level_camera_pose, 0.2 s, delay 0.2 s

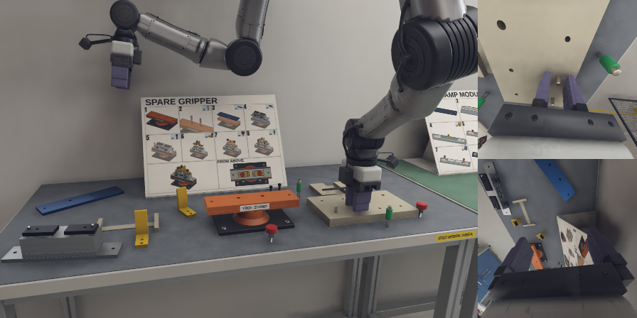R -317 78 982, -11 98 -16, -22 13 97, 94. L 290 350 809, 0 100 0, 23 0 -97, 24. Base. Camera 392, 0 28 96, 100 0 0
R421520496489598484478513597094 L572588452500600500523500403024 B500500500

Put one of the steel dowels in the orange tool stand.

L572588452500600500523500403000
